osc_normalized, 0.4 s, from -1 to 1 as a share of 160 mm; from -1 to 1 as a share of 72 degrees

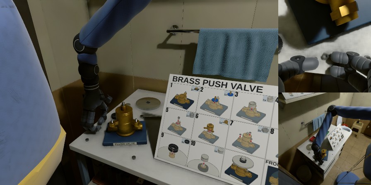R 615 158 811, -1 0 -100, -100 2 1, 21, tips 0 -22 158, 15 21 160, -15 21 160. Camera 69 -281 1276, 84 36 -42, 37 -93 -4

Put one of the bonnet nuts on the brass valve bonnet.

[0.000, 0.001, -0.048, 0.000, 0.000, 0.000, 0.72, 0.000, 0.000, 0.000, 0.000, 0.000, 0.000, 0.000, 0.000, 0.000]
